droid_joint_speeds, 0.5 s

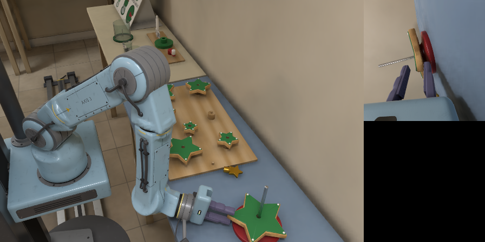R joints 44 47 -13 133 10 -99 -52, 431 -395 26, 83 -53 -18, -16 8 -98, 30. Torso joints 468. Camera 170 -785 719, 27 72 -64, 94 -35 0

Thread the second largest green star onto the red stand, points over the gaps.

[0.03, -0.03, 0.00, 0.11, 0.01, -0.08, 0.00, 0.58, 0.000]
